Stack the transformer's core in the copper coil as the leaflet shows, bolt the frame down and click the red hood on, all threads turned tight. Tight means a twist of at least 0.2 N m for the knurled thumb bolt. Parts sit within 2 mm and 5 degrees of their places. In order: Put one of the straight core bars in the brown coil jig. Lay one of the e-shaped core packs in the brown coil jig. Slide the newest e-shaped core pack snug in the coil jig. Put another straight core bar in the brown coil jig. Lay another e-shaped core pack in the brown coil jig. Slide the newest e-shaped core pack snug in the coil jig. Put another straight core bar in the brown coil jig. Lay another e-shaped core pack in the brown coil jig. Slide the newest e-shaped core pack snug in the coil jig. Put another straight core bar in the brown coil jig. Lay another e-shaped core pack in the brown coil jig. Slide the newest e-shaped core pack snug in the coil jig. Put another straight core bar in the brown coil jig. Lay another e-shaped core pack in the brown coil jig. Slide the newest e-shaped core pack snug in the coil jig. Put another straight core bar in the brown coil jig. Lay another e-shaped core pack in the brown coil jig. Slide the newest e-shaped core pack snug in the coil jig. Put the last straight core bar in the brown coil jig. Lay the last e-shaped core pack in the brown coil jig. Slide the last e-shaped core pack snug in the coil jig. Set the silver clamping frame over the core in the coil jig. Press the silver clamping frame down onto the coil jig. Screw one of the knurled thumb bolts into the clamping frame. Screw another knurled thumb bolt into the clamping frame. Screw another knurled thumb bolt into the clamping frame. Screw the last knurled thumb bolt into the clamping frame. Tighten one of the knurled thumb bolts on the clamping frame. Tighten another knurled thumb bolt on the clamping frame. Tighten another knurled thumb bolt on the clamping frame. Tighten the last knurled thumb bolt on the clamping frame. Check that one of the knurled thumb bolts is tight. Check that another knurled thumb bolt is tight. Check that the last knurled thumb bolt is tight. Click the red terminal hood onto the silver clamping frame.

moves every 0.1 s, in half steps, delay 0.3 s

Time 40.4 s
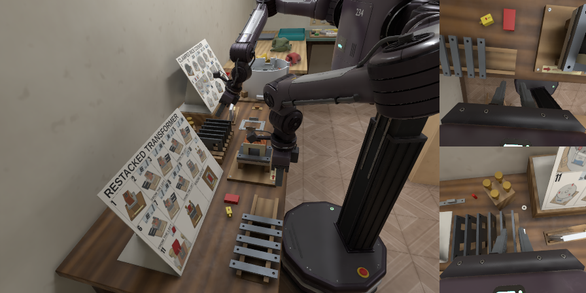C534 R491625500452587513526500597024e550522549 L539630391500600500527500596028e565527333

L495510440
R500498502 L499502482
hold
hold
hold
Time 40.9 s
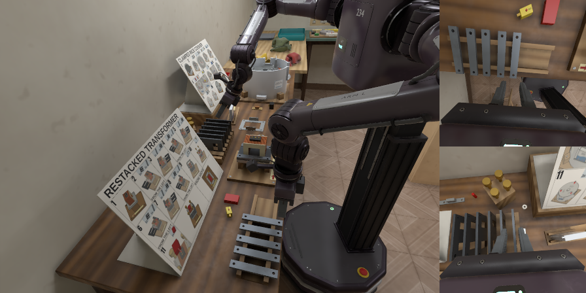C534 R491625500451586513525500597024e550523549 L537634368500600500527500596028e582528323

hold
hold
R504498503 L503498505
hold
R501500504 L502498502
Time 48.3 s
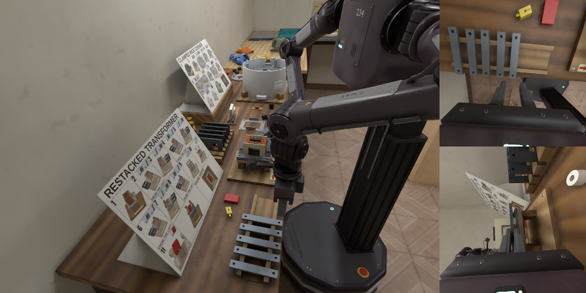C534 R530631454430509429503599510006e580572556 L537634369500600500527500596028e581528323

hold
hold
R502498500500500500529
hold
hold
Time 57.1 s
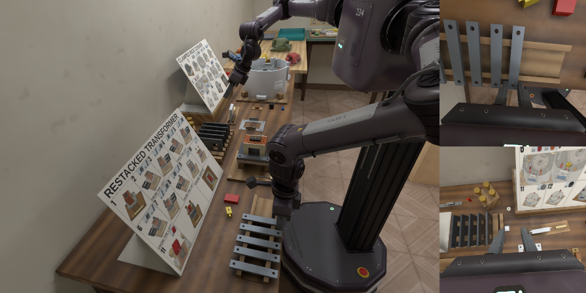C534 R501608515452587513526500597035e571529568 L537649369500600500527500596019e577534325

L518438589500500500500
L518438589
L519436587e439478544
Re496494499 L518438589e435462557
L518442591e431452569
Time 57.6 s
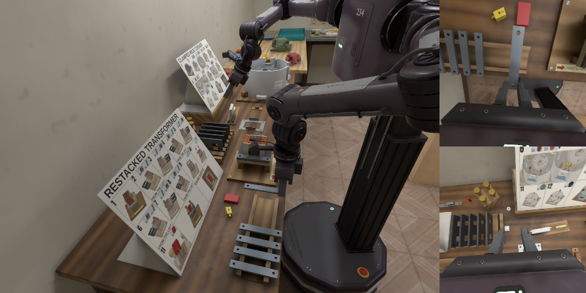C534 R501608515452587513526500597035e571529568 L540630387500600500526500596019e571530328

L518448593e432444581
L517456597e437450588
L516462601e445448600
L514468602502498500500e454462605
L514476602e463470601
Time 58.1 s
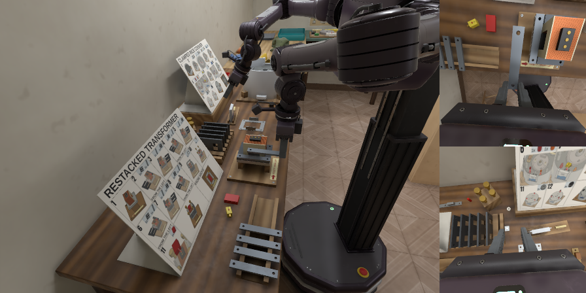C534 R501608515452587513526500597035e570528568 L544614412500600500527500596019e554519344

R502496498 L511502596e470480606
L505534584e474508599
L495566558e478542573
L488586530e483566546
L481582505502498500500e490564512
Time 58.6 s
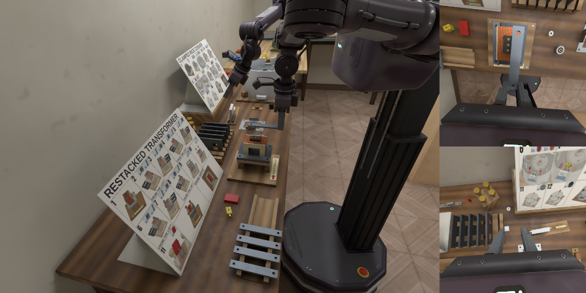C534 R501608515452587513526500597035e570528568 L547609440500600500526500597019e541509373

L478562486
L486534485
hold
hold
hold
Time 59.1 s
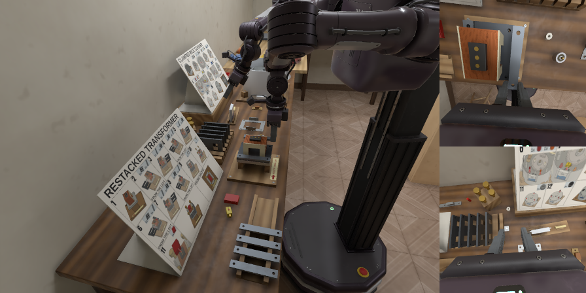C534 R501608515452587513526500597035e570528568 L543628448501600500525500597019e537522384

L496502491
L491506484
L494508487
L499506492
L501504496
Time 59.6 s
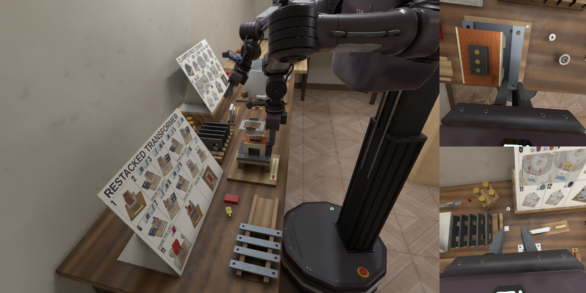C534 R501608515452587513526500597035e571528568 L542630447500600500525500597019e537522383

L500502498
L502502498
hold
hold
hold
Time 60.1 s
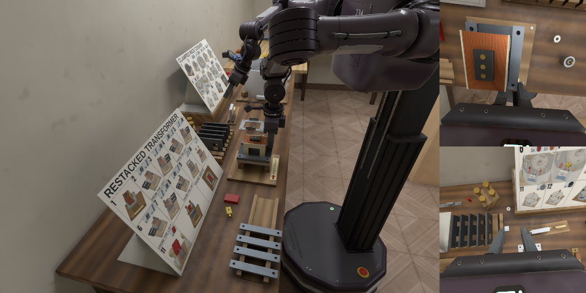C534 R501608515452587513526500597035e571528568 L541632445501600500525500597019e537523382

L502500498500500500510
L502500498500500500509
hold
hold
hold
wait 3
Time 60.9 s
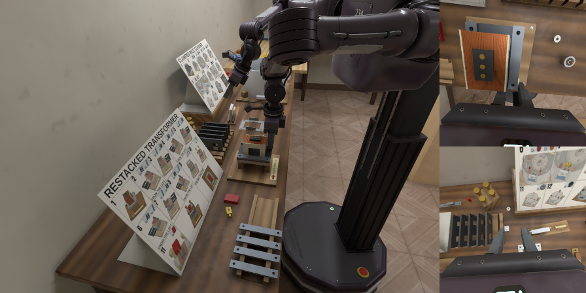C534 R501608515452587513526500597035e570528568 L541632445500600500525500597029e537524382

hold
hold
L503498496
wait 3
L516474493500500500496
L530446489
L532422490
L521408494500500502500
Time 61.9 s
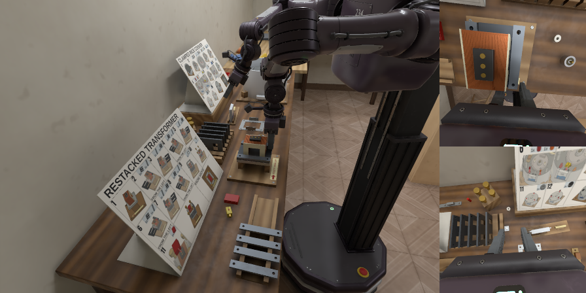C534 R501608515452587513526500597035e571528568 L542631445501600500525500597028e537524382

L489410502501500506500
L457426512502500511500
L425466521503500515500e504472509
L406502527505500519500e497494518
L397518530506500521500e494508523
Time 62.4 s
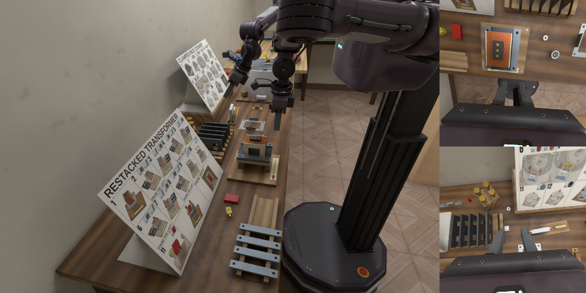C534 R501608515451587513526500597035e571528568 L544609444496600501525500597024e540512377

L397522530508500524500
L397522528507500526500
L397520530507502526500
L397520530508502524500
L399520530508500524500
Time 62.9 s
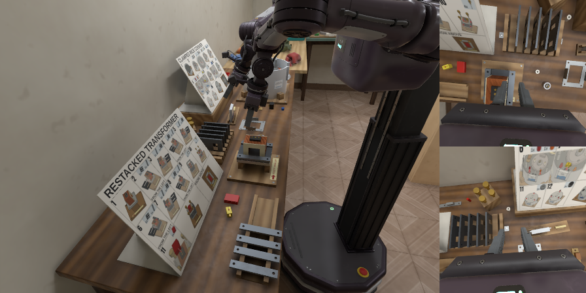C534 R501608515452587513526500597035e570528568 L517611452478597506525500597024e539510381

L399520528507500526500e493526537
L404524527506500523500e494530542
L431540520505500517500e496540532
L466556510504500511500e498544524
L487540502e500532512
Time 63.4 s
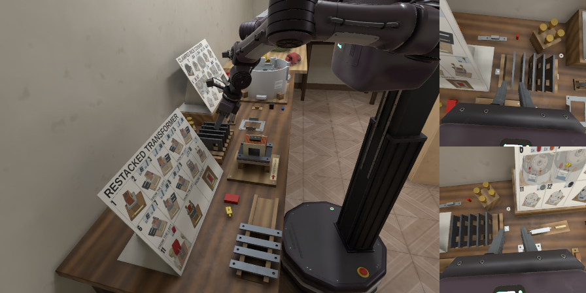C534 R501608515452587513526500597035e570528568 L488617460457590511526500597024e537516389

Le499514508
hold
hold
hold
hold
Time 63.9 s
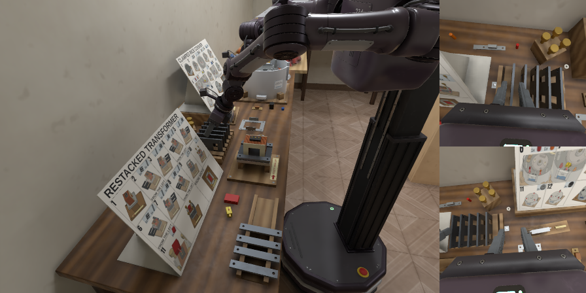C534 R501608515452587513526500597035e570528568 L480625462452587512525500597024e536524394

L502518498
L502534498
L502540498
L500536498
L502524498
L503512496
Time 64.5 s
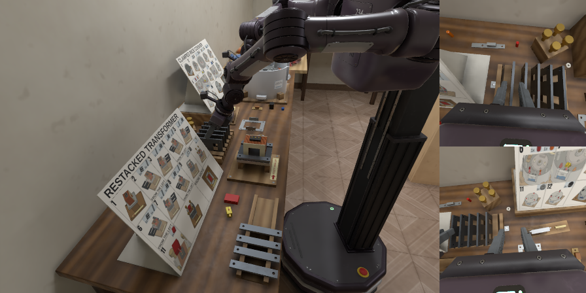C534 R501608515452587513526500597035e571528568 L481629462452587513526500597024e536526395

hold
L502500498
hold
hold
L502498498500500500476
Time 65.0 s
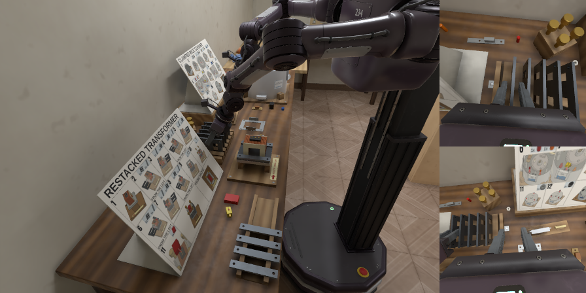C534 R501608515452587513526500597035e570528568 L481636462452587513525500597024e537530396

hold
hold
hold
hold
hold
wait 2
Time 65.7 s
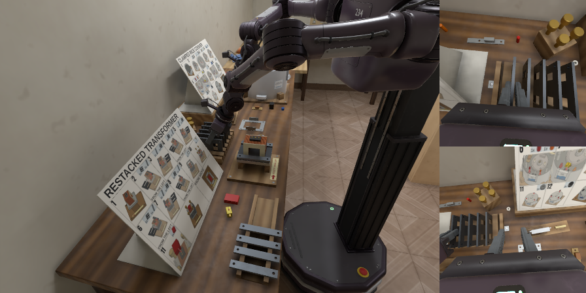C534 R501608515452587513526500597035e570528568 L481636462452587513525500597006e537530397

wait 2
L502452498
L505406495502500500500
L512392480515500497500
L527404464526500493500
L533416453534500492500e523456376
L536426450536500490500
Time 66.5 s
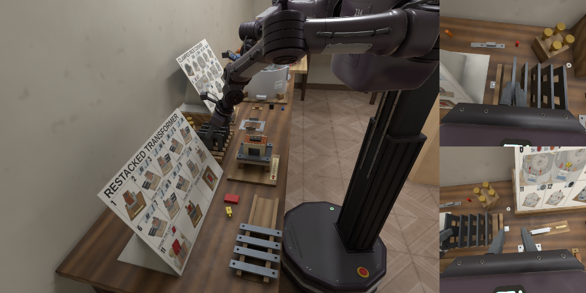C534 R500608515452587513526500597035e571528568 L481626462452587513525500597006e536524393

L536436446539500489500
L534444445538500491500
L533458443538500491500
L534468439538500491500
L533480433538500491500
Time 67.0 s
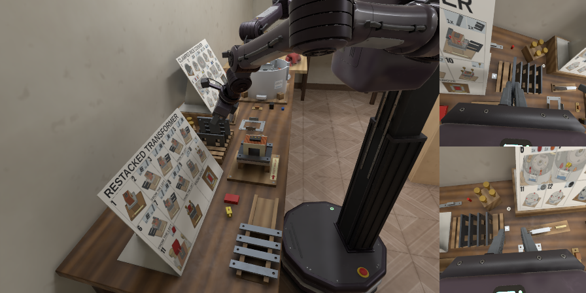C534 R501608515452587513526500597035e571528568 L489605450459582539524469592006e544514360

L531488430538500491500
L531498428539500489500
L531504430538500491500e574530449
L532512437538500491500e562528463
L532520445536500490500
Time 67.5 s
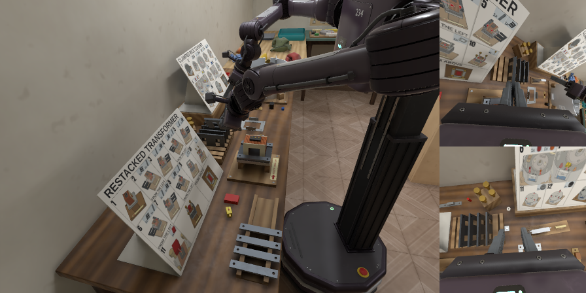C534 R501608515452587513526500597035e571528568 L498598433466567566520437575006e565522332

L535534452536500490500
L536548458539500489500
L539558466539500489500
L542566473536500490500
L542572481536500492500
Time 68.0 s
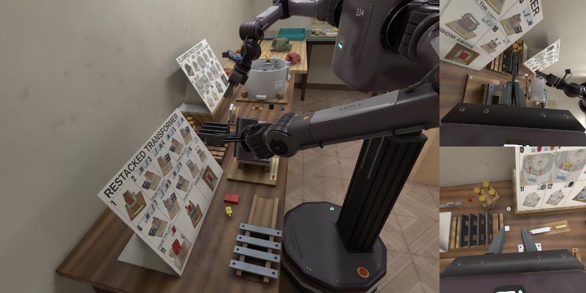C534 R501608515452587513526500597035e571528568 L507603417471542586513413547006e582530322

L539572489534500492500
L531562508526500493500
L520548524517500495500
L510524522511498498500
hold
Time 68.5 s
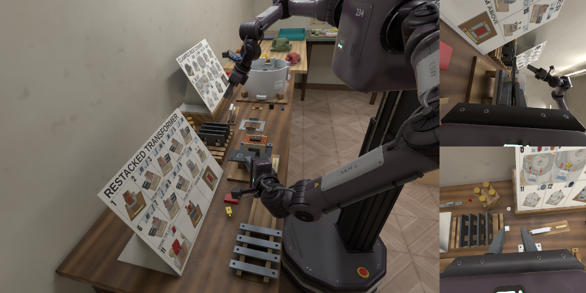C534 R501608515452587513526500597035e571528568 L517622410474513596504401514006e581548326

hold
hold
hold
hold
L500496502
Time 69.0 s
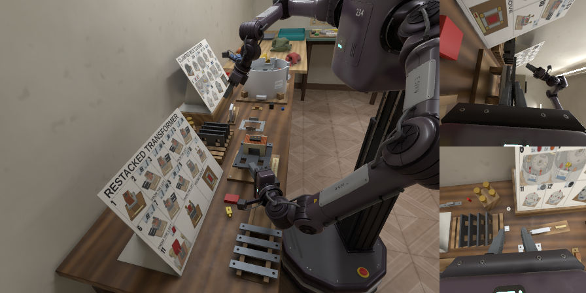C534 R501608515452587513526500597035e571528568 L519629413473506596501400506006e580558330

L499496504
hold
hold
hold
L504498503502500500500
L505502505
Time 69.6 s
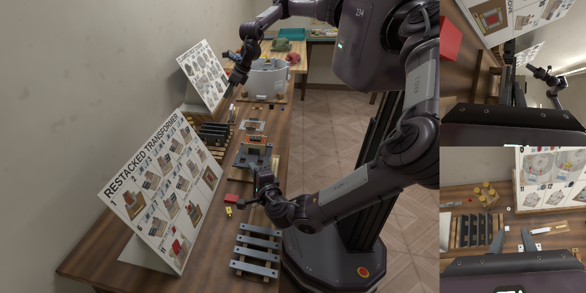C534 R501608515452587513526500597035e571528568 L519629413473506596501400506006e580558331

L505504507
L504502509502500500500
L504500511
L504498511
L506496511
L506496513
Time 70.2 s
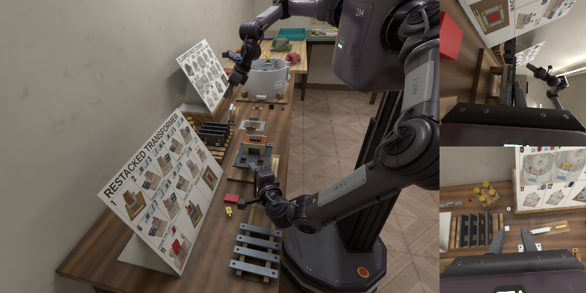C534 R501608515452587513526500597035e571528568 L520630415474505596501400506006e580559331

L504496511
L504496511
L506498511502500500500
L506498511
L504498511
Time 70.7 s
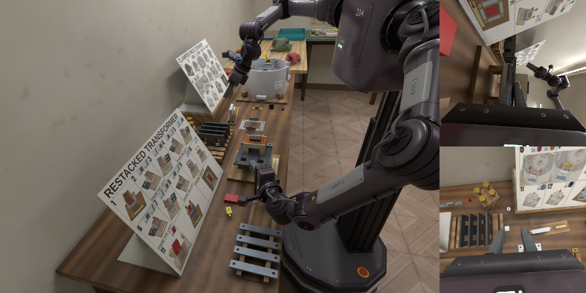C534 R501608515452587513526500597035e571528568 L520630418474505596501400505006e579559332

L504496511
L506496511
L506496511
L504498511
L504498511e488502508
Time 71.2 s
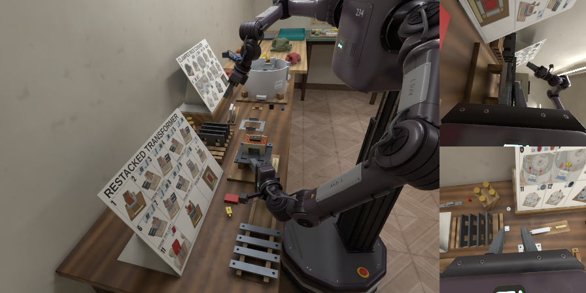C534 R501608515452587513526500597035e571528568 L521630421474504596501400505006e579560333

L506498511
L504496509
hold
hold
L502498500500500500521
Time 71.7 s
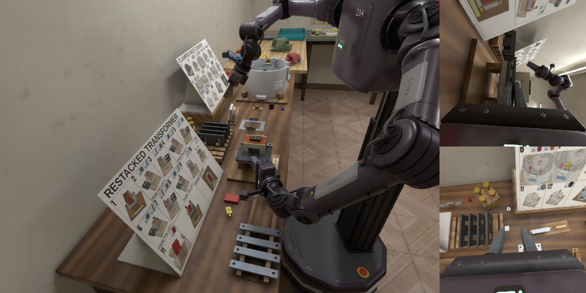C534 R501608515452587513526500597035e571528568 L522631424474504596501400505006e577560333

hold
hold
hold
hold
hold
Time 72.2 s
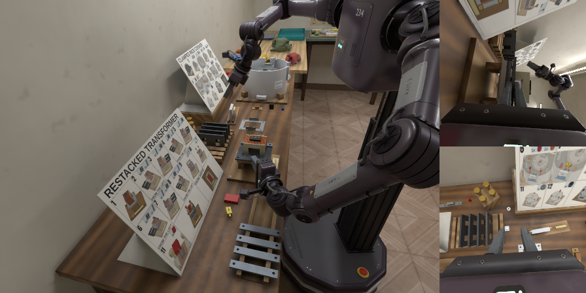C534 R501608515452587513526500597035e571528568 L522630424474505596501400505006e577560334

hold
L498500487
L495498473
L492498464
L492500464
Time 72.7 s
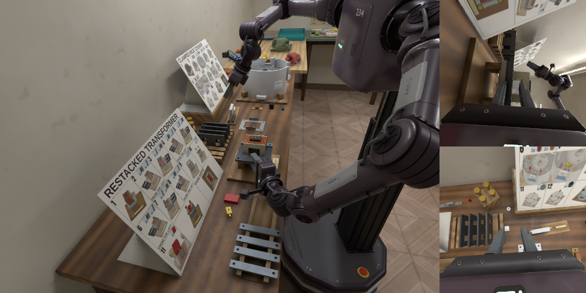C534 R501608515452587513526500597035e571528568 L522630424474504596501400505027e577560334

L493492474
L490482488
L491478504
L495480515
L504488523
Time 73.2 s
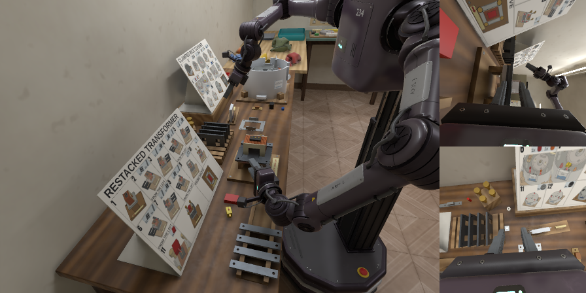C534 R501608515452587513526500597035e571528568 L519629416474504596501400505027e579559332

L509494528
L510496532
L511498530
L509500526
L508500522
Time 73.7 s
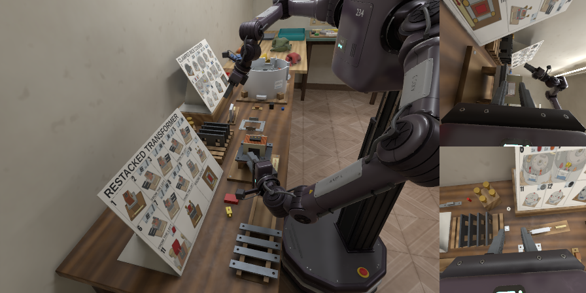C534 R501608515452587513526500597035e571528568 L519626421474505596501400505027e578557331

L505498515
L503498507
hold
hold
L494482466498502500500
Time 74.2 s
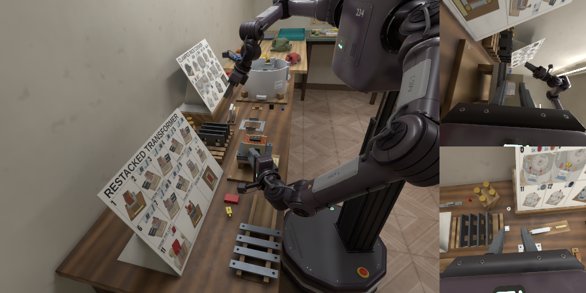C534 R501608514452587513526500597035e570528568 L520626426473505596501400505027e577558332

L488468431492504501500
L495480428480504500500
L506500444471508501500
L513508454467510500500
L514510458465510500500
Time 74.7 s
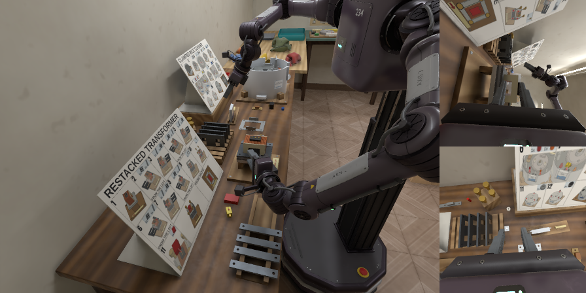C534 R501608515452587513526500597035e571528568 L519622417475510596501401510027e579553329

L515512460465510500500e517460485
L515512460465510500500e523470486
L516512458465510500500e518476489
L514510458463510501500e518480491
L516510458464510499500e511480494
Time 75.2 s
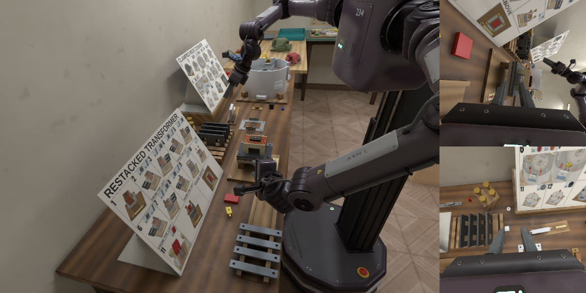C534 R501608515452587513526500597035e571528568 L522625404483539590503409540027e584538323

L516510458465510500500
L514512458465508500500
L514510456465508500500e503494496
L515510454465510500500e502498498
L516510456465510500500e498490502
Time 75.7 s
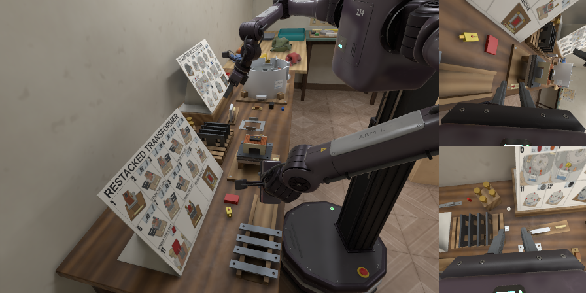C534 R501608515452587513526500597035e570528568 L526628393490567574508427568027e589532320

L512508455464510499500e487492502
L512508455464510499500e487492504
L514506456465510500500
L514506456465508500500
L513506454465508500500
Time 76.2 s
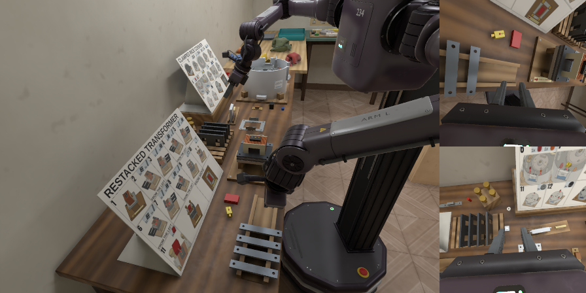C534 R501608515452587513526500597035e570528568 L529631380496588548515453587027e591530319

L513506454465510500500
L513508454465510500500
L512512455465508500500
L510532467473506501500
L508548479484504501500
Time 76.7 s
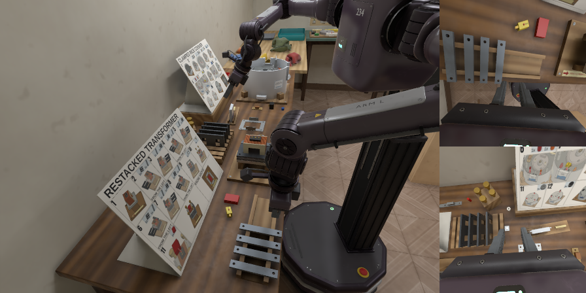C534 R501608515452587513526500597035e570528568 L533633367499598518523483596027e588528320

L506536489492502501500
hold
L502500500500500500500
hold
L502500500
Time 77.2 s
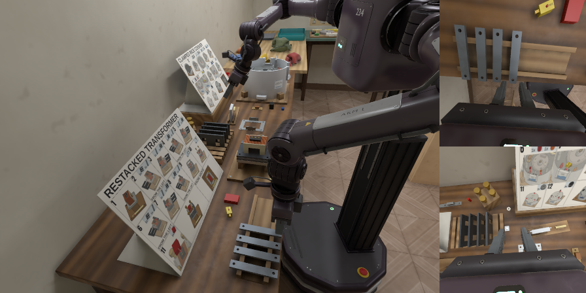C534 R501608515452587513526500597035e570528568 L534642360500600500527500596027e583530322

L502510500
L502522500
L502528500
L502526500
L502518500
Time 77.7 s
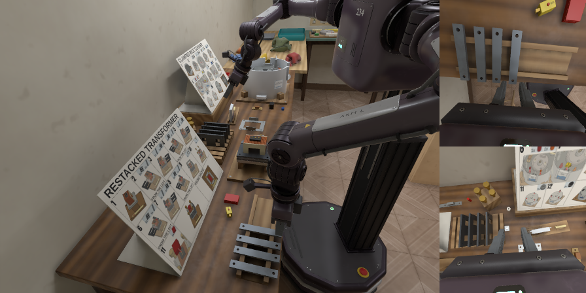C534 R501608515452587513526500597035e571528568 L535644360500600500527500596027e582530322

L502510500
L502504500
hold
hold
L502498500500500500473
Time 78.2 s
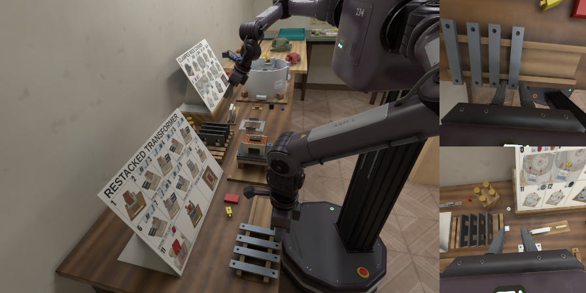C534 R501608515452587513526500597035e570528568 L535649360500600500527500596027e580532324

hold
hold
hold
hold
hold
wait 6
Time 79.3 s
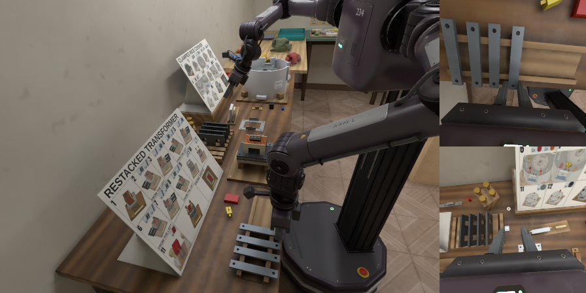C534 R501608515452587513526500597035e571528568 L535649360500600500527500596019e580532324

L502468521
L504438545
L505440570
L508456589
L507464597
L507466597500498500500
L507468595
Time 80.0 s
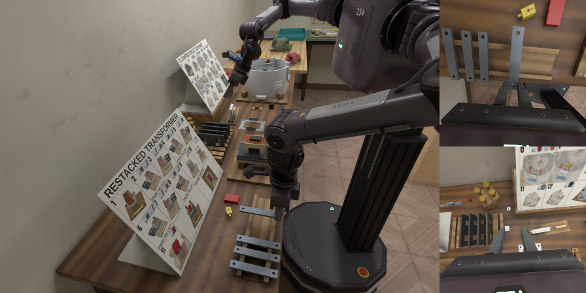C534 R501608515451587513526500597035e570528568 L535639371500600500527500596019e579530324

L509466595
L509466595e434492559
L507466595e436490563
L507466595e439490568
L506474591
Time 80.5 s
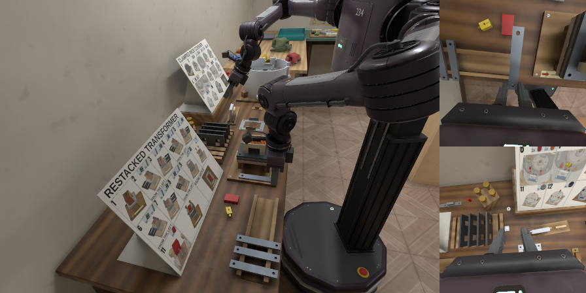C534 R501608515452587513526500597035e570528568 L536630398500600500526500597019e563530334

L502500569
L497524548
L498522522
L499506504
hold
